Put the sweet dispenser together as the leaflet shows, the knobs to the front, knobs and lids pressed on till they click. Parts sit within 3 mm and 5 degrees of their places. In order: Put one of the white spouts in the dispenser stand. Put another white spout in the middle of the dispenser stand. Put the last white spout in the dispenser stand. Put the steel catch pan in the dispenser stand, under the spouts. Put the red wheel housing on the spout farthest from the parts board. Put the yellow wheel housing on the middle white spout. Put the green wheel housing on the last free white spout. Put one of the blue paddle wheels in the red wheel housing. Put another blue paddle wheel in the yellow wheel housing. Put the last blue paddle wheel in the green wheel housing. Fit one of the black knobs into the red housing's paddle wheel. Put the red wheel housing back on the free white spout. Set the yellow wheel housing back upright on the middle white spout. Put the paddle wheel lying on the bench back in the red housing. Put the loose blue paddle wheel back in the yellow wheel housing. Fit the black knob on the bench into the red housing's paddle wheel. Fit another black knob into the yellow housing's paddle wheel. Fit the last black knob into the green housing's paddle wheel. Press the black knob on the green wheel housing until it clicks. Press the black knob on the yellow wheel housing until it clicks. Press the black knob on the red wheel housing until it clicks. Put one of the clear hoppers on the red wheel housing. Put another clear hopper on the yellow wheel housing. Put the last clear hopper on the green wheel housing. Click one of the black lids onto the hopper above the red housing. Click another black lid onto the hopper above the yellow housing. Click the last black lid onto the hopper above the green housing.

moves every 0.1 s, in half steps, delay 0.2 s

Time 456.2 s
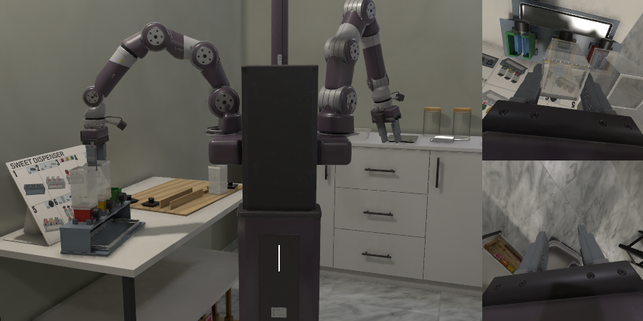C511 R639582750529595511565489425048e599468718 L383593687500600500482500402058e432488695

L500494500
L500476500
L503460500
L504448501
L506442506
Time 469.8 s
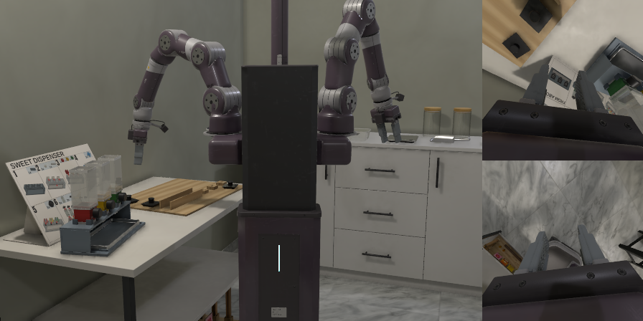C511 R639582750529595511565489425048e599468718 L403607765486599496515498401043e442494740

L519588561504486507500
L519592552503488506500
L514590540503490506500
L511578525501494504500
L506556511503496503500
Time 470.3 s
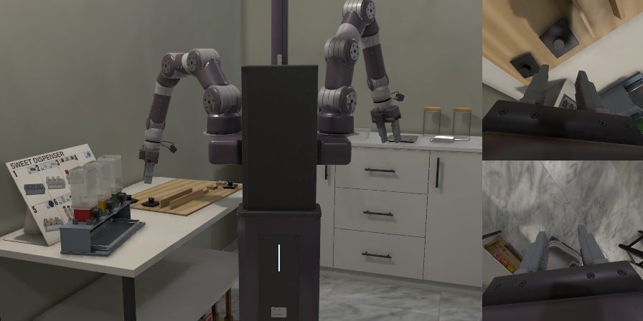C511 R639582750529595511565489425048e599468718 L407631780482598493528499404043e442515754

L501528504
hold
L501500499
hold
hold
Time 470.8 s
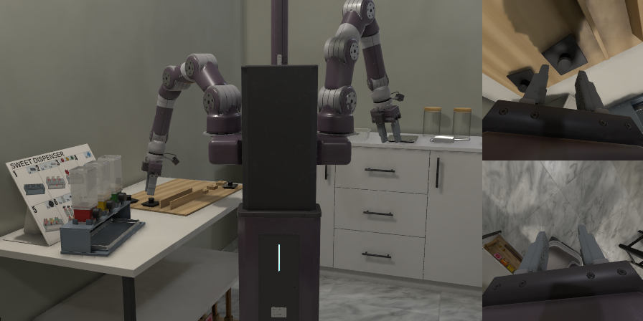C511 R639582750529595511565489425048e599468718 L408638781481598494529500404043e441522757

hold
L501514496
L503530494500502500500
L503536494
L501532496
L500526497
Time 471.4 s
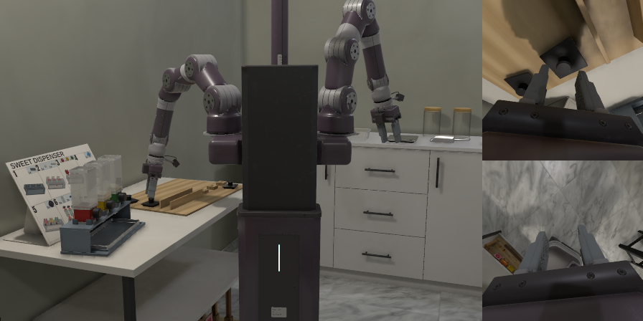C511 R639582750529595511565489425048e599468718 L408643781481598494529500404043e441527757

L501516499
hold
L501502499500500500468
hold
hold
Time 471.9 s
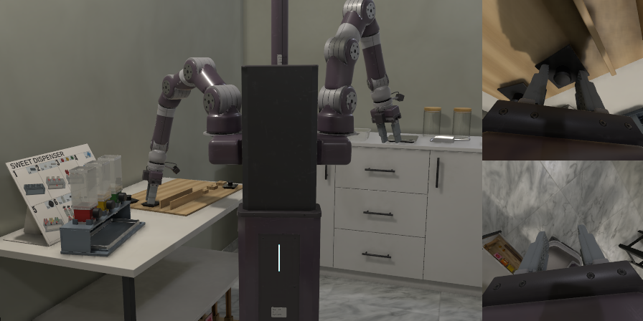C511 R639582750529595511565489425048e599468718 L408647781481598494528500404044e440530758

hold
hold
hold
L500482497
L499460496500500500500
L499430493
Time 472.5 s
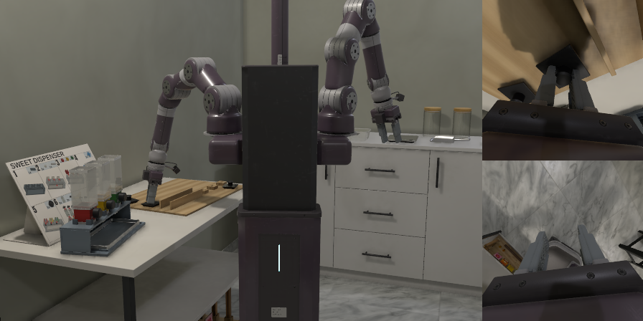C511 R639582750529595511565489425048e599468718 L408646781481598494529500404024e441529757

L500410489500498500500
L497398480499496499500
L494392472499496499500
L493394462499494499500
L490396453499494499500
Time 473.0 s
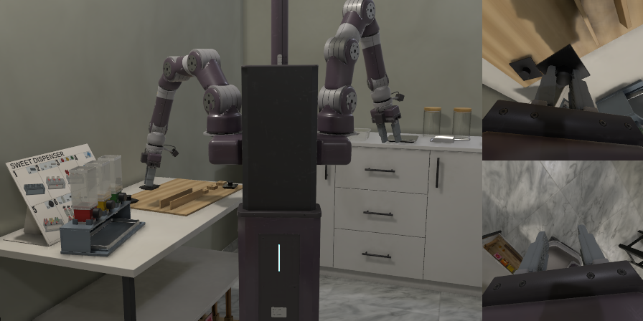C511 R639582750529595511565489425048e599468718 L407624777481598495530501405024e443509751

L487402445499494499500
L486406438499494499500
L483412429499492499500
L480416424497492500500
L480424418497492500500
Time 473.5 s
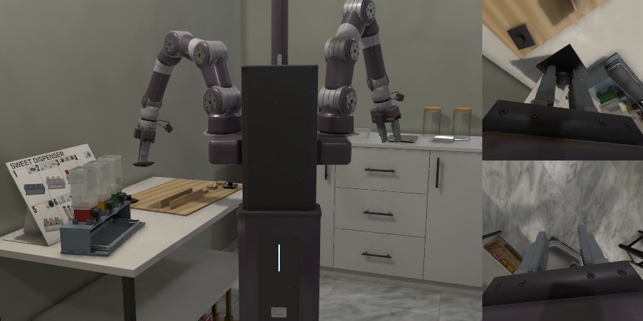C511 R639582750529595511565489425048e599468718 L403599763481598494535501406024e447489737

L478428414497492500500
L478434408497492500500
L477440404499492499500
L477446401499492499500
L476452400497492500500
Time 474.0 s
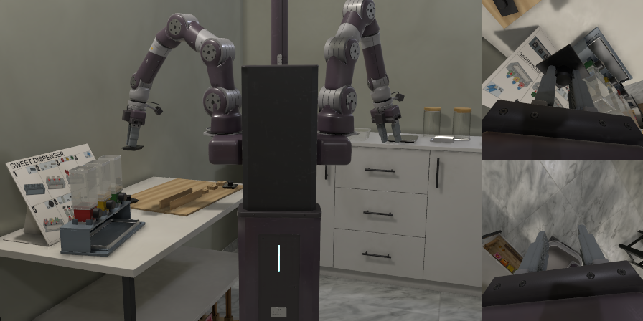C511 R639582750529595511565489425048e599468718 L397581741482598493542501409024e453477721

L474456398497492500500
L474460395497492500500
L473466394499492501500
L473472394499492501500
L471476390497492500500
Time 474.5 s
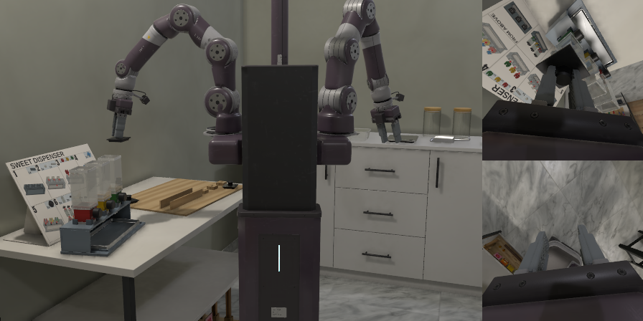C511 R639582750529595511565489425048e599468718 L391570715483598492548501412024e455472709

L473482388497492500500
L473490388497492500500
L473498388497494500500
L471506393496494501500
L473514394
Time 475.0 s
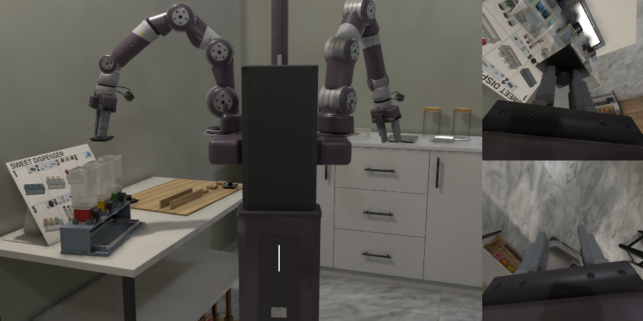C511 R639582750529595511565489425048e599468718 L383567686484598491553501415024e451473699

L476532400499496501500
L480546412499496501500
L486550441
L493544470
L499526490499498501500
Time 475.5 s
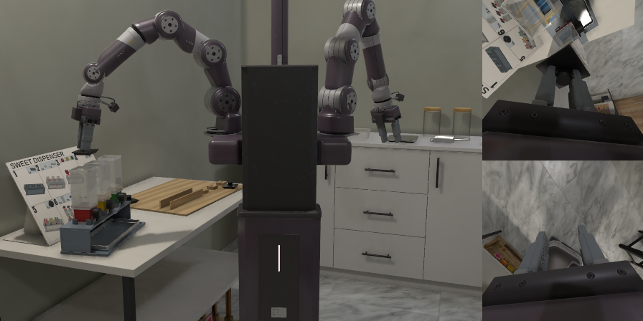C511 R639582749529595511565489425048e599468718 L377576663484598490556500417024e441481688

L501508499
hold
hold
hold
hold
hold
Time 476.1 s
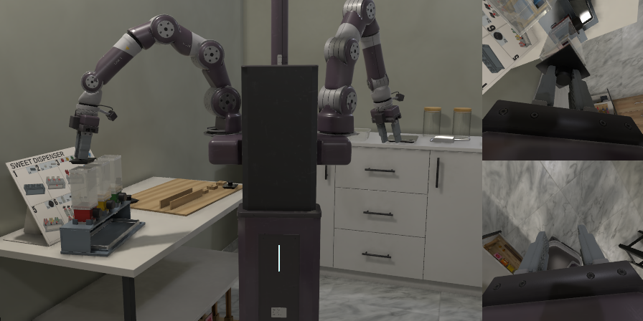C511 R639582750529595511565489425048e599468718 L377580662484598489557500418024e439482687

L503498503
hold
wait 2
L499510501
L499520501
L499522501
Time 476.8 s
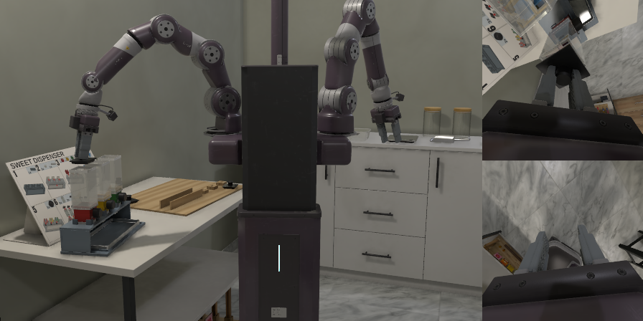C511 R639582750529595511565489425048e599468718 L377581662484598489557500418024e439483687

L500516500
L501514501
L501512501
L501506501
hold
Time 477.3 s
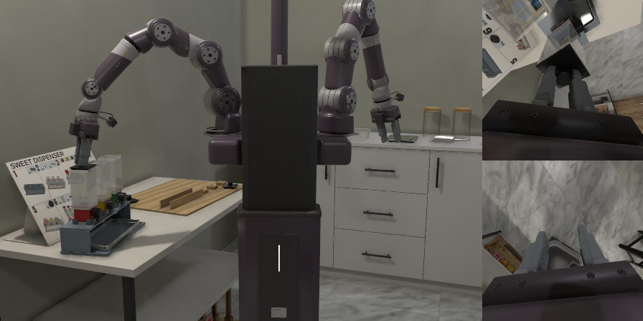C511 R639582750529595511565489425048e599468718 L377586662484598489557500418024e437485687

hold
L500510500
L500520500
L503526500
L501532501
hold
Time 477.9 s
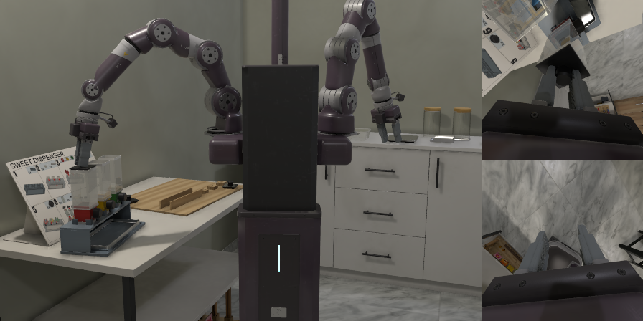C511 R640582750528595511565490425048e599468718 L377586662483598489557501418024e437486686

hold
hold
L501528501
L501516501
L501500501
L503494500
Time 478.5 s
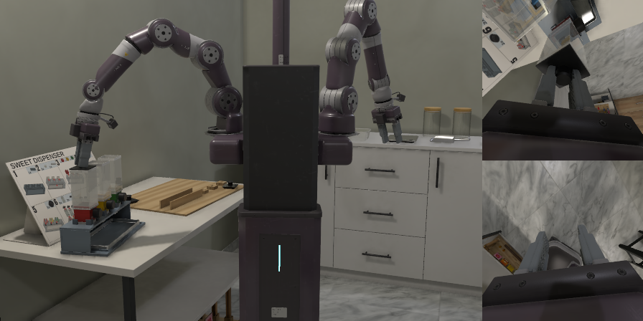C511 R640582750528595511565490425048e599468718 L377586662482598489557501418024e437485686

L503490500
L504488501
hold
L501496501
hold
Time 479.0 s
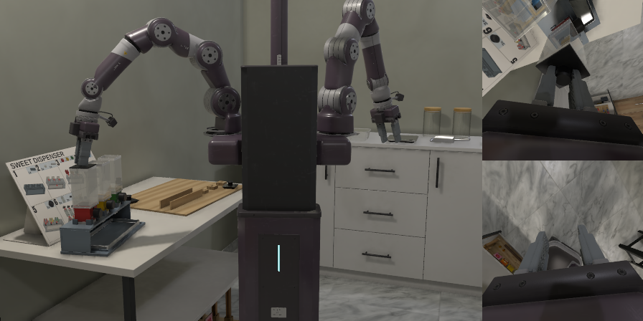C511 R639582750529595511565489425048e599468718 L377585662483598489557500418024e438484687

hold
L501504501
L503508500
L503506500
L501500501500500500517
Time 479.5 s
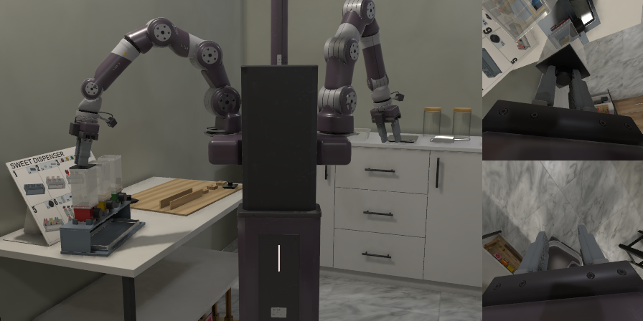C511 R639582750529595511565489425048e599468718 L377586662483598489557500418024e437485687

hold
hold
L501500501
L501496501
L501480501
L501462501
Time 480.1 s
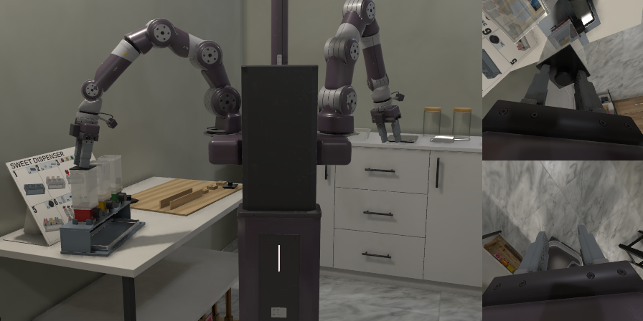C511 R639582750529595511565489425048e599468718 L377586662483598489557500418041e437485687

L501446510
L503436525500500500503
L506440557500504500500
L505452586500510500500
L505470606501516499500
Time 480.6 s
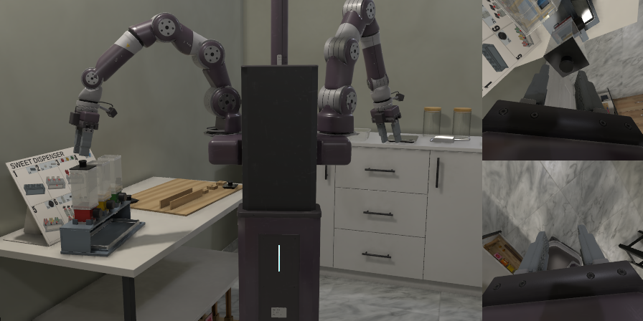C511 R639582749529595511565489425048e599468718 L377574666483598489556500417044e443478691

L505486615501518499500
L506500616501520499500
L506506616500522500500
L505512617501524499500
L505518615503524500500
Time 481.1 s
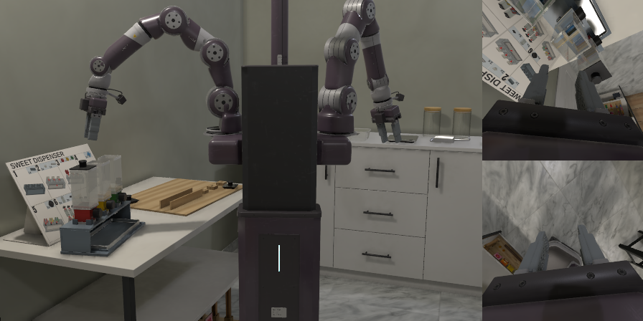C511 R639582750529595511565489425048e599468718 L378569693482598491543500410044e447475703

L505524615503526500500
L506528613501528499500
L506532613501528499500
L506534610503528500500
L505538609503528500500
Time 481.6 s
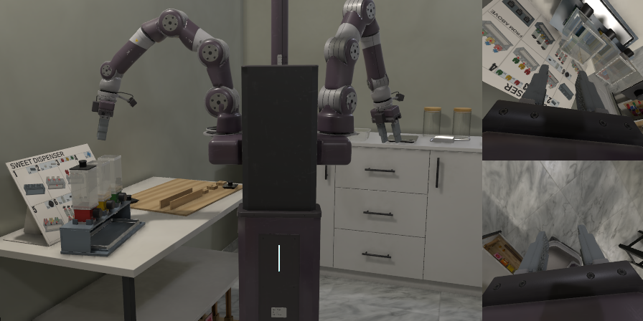C511 R639582750529595511565489425048e599468718 L379575723481598495522499402044e444478714

L505542609501528501500
L506548607501528501500
L506552605503530500500
L506556599503528500500
L505560598503528500500
